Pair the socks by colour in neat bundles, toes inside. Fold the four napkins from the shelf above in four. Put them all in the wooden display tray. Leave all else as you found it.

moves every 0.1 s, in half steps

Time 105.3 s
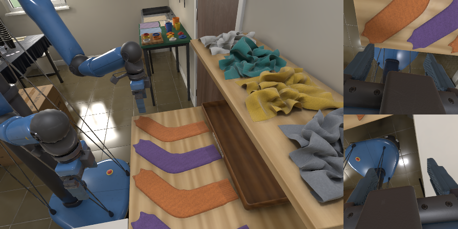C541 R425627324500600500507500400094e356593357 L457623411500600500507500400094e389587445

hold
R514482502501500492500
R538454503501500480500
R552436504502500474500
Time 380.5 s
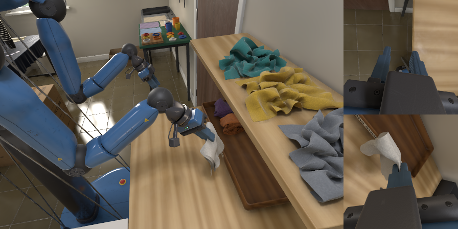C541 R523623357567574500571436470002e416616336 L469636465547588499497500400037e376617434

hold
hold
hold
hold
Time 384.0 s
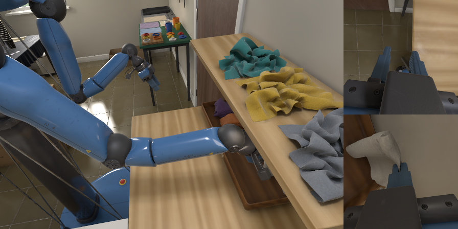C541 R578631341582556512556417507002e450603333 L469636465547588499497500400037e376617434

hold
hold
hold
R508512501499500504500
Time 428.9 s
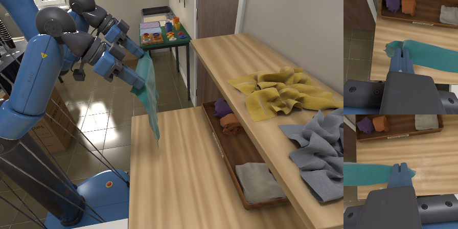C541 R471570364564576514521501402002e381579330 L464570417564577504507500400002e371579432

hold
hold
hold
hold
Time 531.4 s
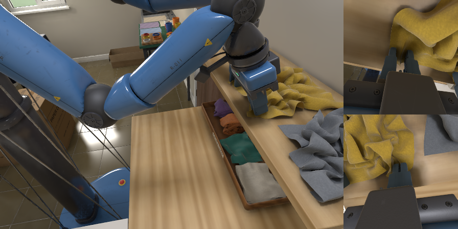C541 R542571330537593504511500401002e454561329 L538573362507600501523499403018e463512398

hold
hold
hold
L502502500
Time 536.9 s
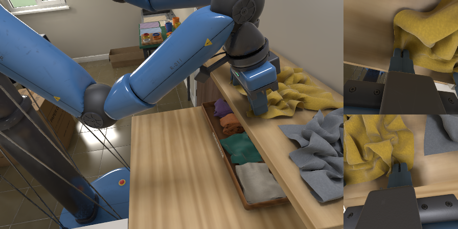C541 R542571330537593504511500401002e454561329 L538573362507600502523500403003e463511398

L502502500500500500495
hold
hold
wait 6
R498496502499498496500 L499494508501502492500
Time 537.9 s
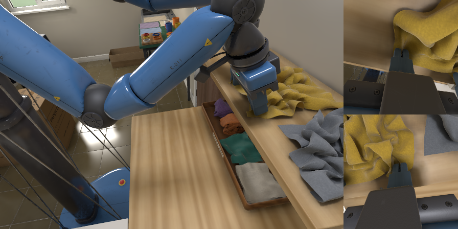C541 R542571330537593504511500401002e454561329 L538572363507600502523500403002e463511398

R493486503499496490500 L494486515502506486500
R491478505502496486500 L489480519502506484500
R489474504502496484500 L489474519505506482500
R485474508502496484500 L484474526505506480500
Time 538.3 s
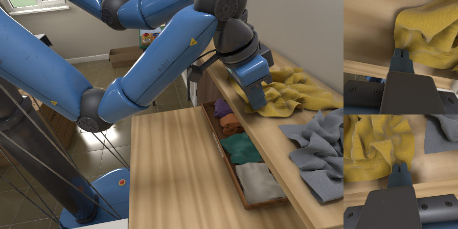C541 R541568331545589506514500401002e450564329 L537569366518598503519500402002e456529400

R482474514502496486500 L480472538503508476500
R483474520502496486500 L479472545504508474500
R484474524502498484500 L477472547504506474500
R482474524504498484500 L477472545504506474500
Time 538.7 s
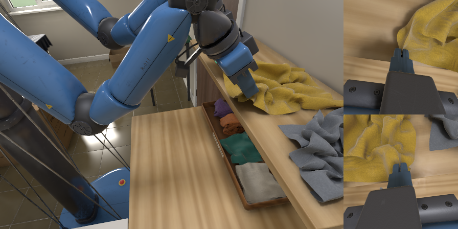C541 R536561335556582509516500401002e445567330 L531562377540592504512499401002e447546405

R481476519504496486500 L479472545506508475500
R480476523502496488500 L477474547505506477500
R479480531501498492500 L474478551503502480500
R476482537501498494500 L474482555500502484500
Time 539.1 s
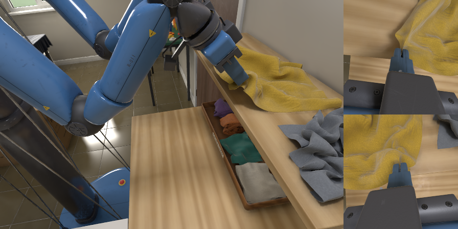C541 R532556341562577511518500402002e441569332 L526556388555584504508499400002e439556411

R476482539501496494500 L474482557502502486500
R476482539501496494500 L474482557502500486500
R476482537501496494500 L472482555502500486500
R482488526 L478488537501502490500
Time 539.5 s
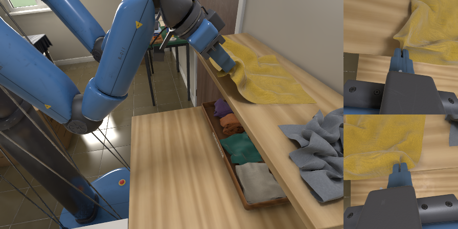C541 R527552350566574513521499402002e438570335 L520552400563577504507500400002e432563418

R492494511 L491494517
hold
hold
R500502498
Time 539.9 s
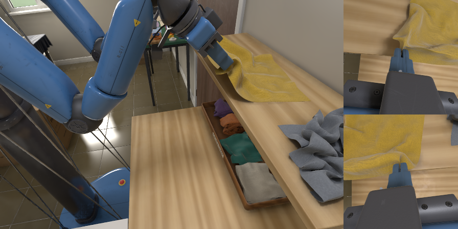C541 R526552350565574514521499402002e438570336 L519552401564577504507500400002e430564419

hold
R498498502500500498500
hold
R498500502 L496500499
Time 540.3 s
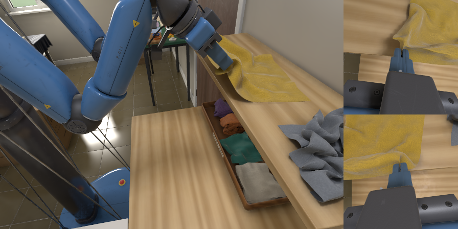C541 R526552350566574514521499402002e437571336 L519552401564577504507500400002e431564419

L498500500
hold
hold
hold
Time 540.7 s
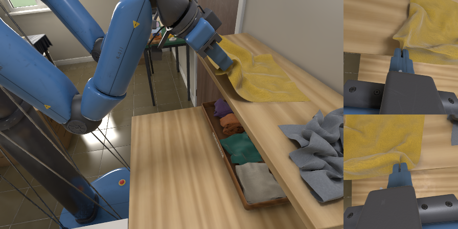C541 R526552350566574514521500402002e437571336 L519552401564577504507500400002e430564419

B497500500
B485501500
B469503500
L488494498500500498500 B457504501
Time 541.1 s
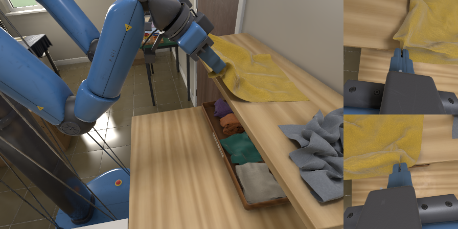C541 R520554350565575514521500402002e431571335 L513554400563577504507500400002e424564419

B455504501
B461503500
B474502500
hold
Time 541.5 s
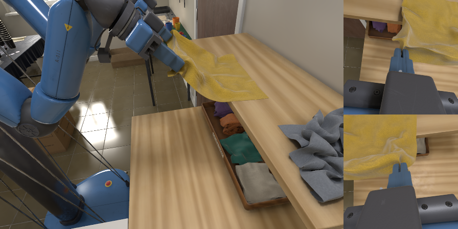C541 R499550349567573514521499402002e413571335 L492550399565576504507500400002e406564418

hold
hold
hold
hold
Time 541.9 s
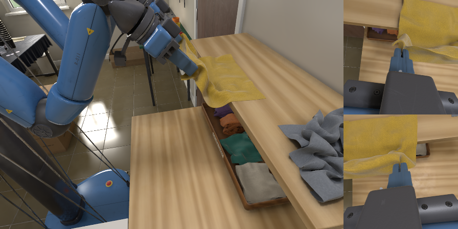C541 R506554350565575514521500402002e414571335 L499554400563577504507500400002e407564418

hold
hold
hold
hold
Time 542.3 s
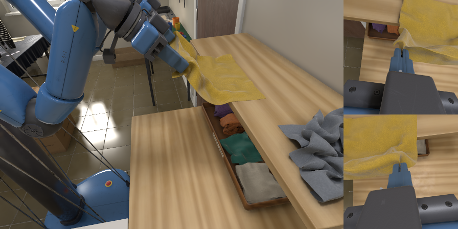C541 R501551349566573514521499402002e414571335 L494551399565576504507500400002e407564418

hold
B500500500
hold
hold
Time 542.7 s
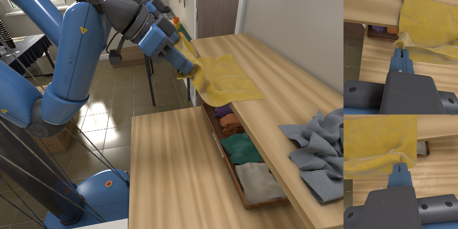C541 R504553349566574514521500402002e414571335 L497552400564577504507500400002e407564418

hold
hold
hold
hold
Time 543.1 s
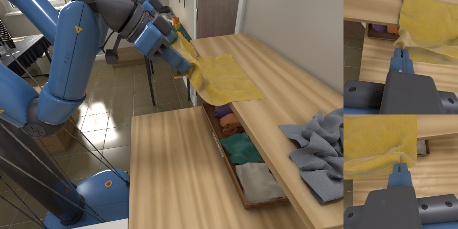C541 R502552349566574514521499402002e414571335 L495552400564577504507500400002e407564418

hold
hold
hold
R476506499 L475508502
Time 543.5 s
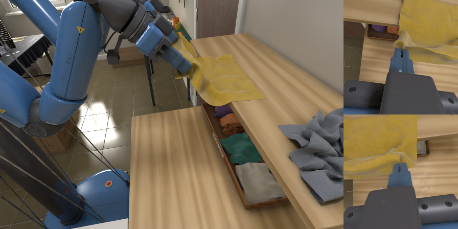C541 R502552349566574514521500402002e414571335 L495552400564577504507500400002e407564418

R460518498500500502500 L459518504500500502500
R454524499 L453522505
R454522499499500504500 L453522505
R454522497 L455524506500500502500
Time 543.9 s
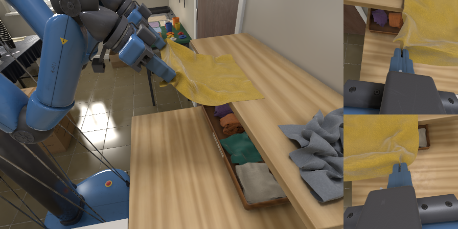C541 R492557349565575514521500402002e405574334 L485557401563577504507500400002e398569420

R456522500 L455524506
R454524508500500502500 L454524511
R453526515 L453526517
R453526519 L453526519
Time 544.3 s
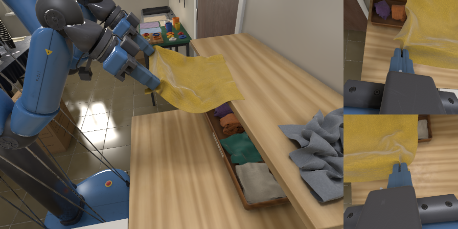C541 R482563351564576513521500402002e393577333 L475563404563578504507499400002e388574424

R453526519 L453526519
R452526521 L454526522
R457524518 L457524518
R474514510 L474514510502500502500
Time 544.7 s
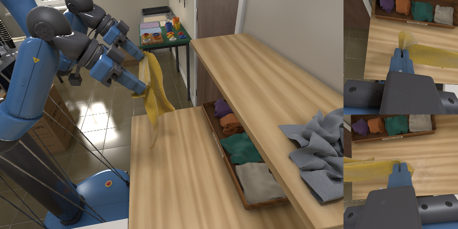C541 R472568355564576513521500402002e380579331 L465569408563578504507500400002e376577429

L492506503
hold
hold
hold
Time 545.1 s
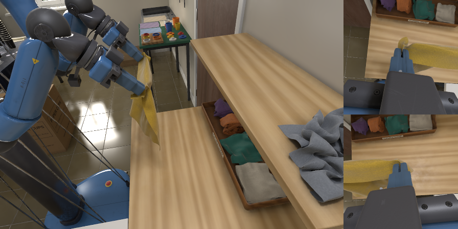C541 R472569355564576513521500402002e379579330 L465569408562578505507500400002e375578430

hold
hold
hold
hold
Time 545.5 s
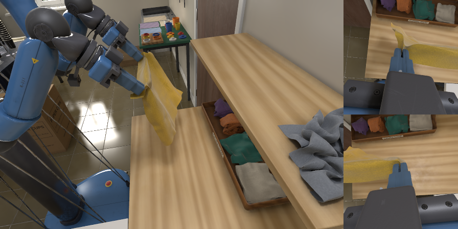C541 R472569355564576513521500402002e379579330 L465569408562578505507500400002e375578430

R502500500
hold
hold
hold
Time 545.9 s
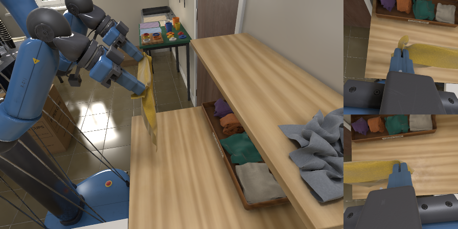C541 R472569355564576513521500402002e379579331 L465569408562578505507500400002e375578430

hold
hold
hold
hold
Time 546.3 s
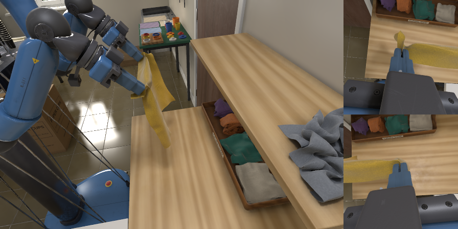C541 R472569355564576513521500402002e379579331 L465569408562578505507500400002e375578430

hold
hold
hold
hold
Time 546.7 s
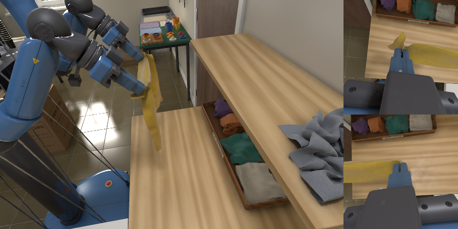C541 R472569355564576513521500402002e379579331 L465569408562578505507500400002e375578430

hold
hold
hold
hold
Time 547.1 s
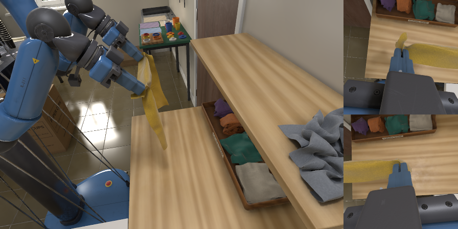C541 R472569355564576513521500402002e379579331 L465569408562578505507500400002e375578430

hold
hold
hold
hold
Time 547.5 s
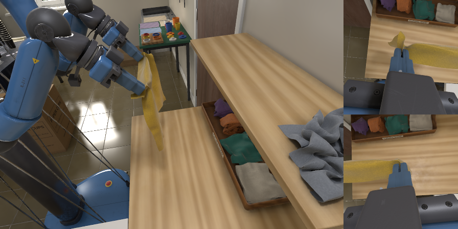C541 R472569355564576513521500402002e379579331 L465569408562578505507500400002e375578430

hold
hold
hold
hold
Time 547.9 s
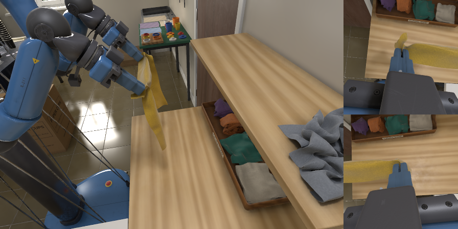C541 R472569355564576513521500402002e379579331 L465569408562578505507500400002e375578430

hold
hold
hold
hold
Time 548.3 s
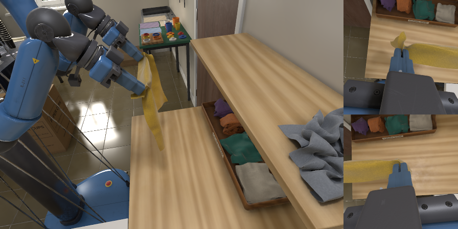C541 R472569355564576513521500402002e379579331 L465569408562578505507500400002e375578430

hold
hold
hold
hold
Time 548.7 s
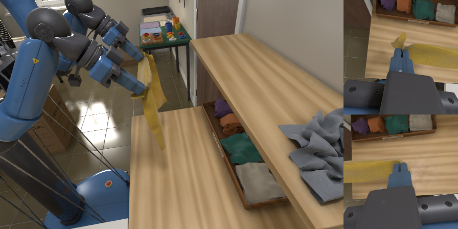C541 R472569355564576513521500402002e379579331 L465569408562578505507500400002e375578430

hold
hold
hold
hold
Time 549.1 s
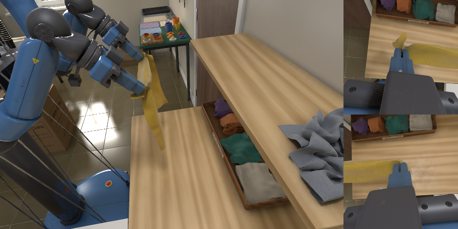C541 R472569355564576513521500402002e379579331 L465569408562578505507500400002e375578430

hold
hold
hold
hold
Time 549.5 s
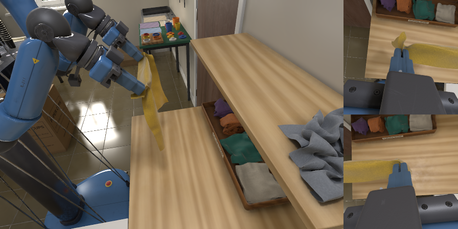C541 R472569355564576513521500402002e379579331 L465569408562578505507500400002e375578430

hold
hold
hold
hold
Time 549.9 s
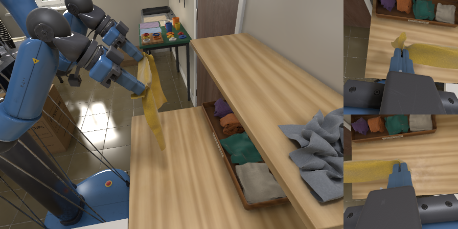C541 R472569355564576513521500402002e379579331 L465569408562578505507500400002e375578430

hold
hold
hold
R500502500500502502500 L500502500
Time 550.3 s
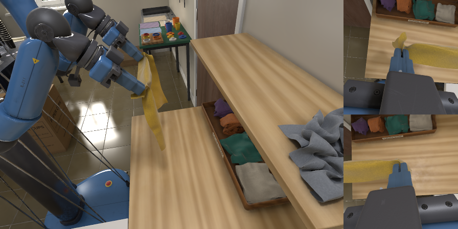C541 R472569355564576513521500402002e379579331 L465569408562578505507500400002e375578430

R502516500501506506500 L504516503497496506500
R504532499501512510500 L505534505496490514500
R506540499500514514500 L508540503495486518500
R506540499500516514500 L508540503495486520500
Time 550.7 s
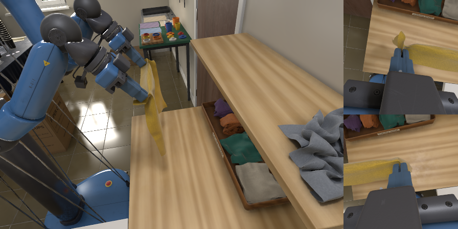C541 R473575355559580509513501401002e380579331 L466575408555583506514498401002e377577429

R506540499498516514500 L508540503495488520500
R506538499498514514500 L508540503497488518500
R506538499500514514500 L505540505497486518500
R505538497500516514500 L505540505495486518500
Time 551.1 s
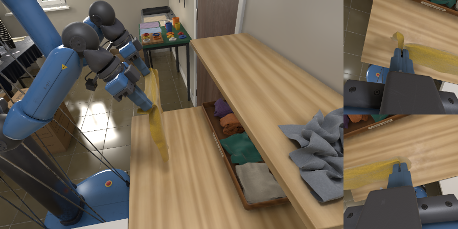C541 R475585355549587502501502400002e383579332 L468585409540591508525498403002e382576428

R505538497498516514500 L505538505495486518500
R507538497498516514500 L505540507497486518500
R507540495498516514500 L507540507497486518500
R505536495498516514500 L505536507497486518500
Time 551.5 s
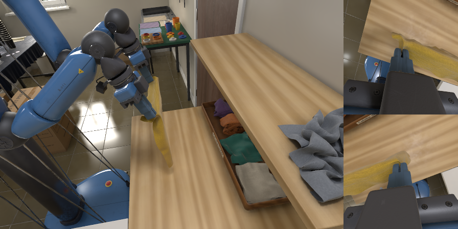C541 R476594356539592497489501401002e386578333 L469594409526596508534499406002e386575427

R503520494499512508500 L501522506498490512500
R501506494
hold
hold
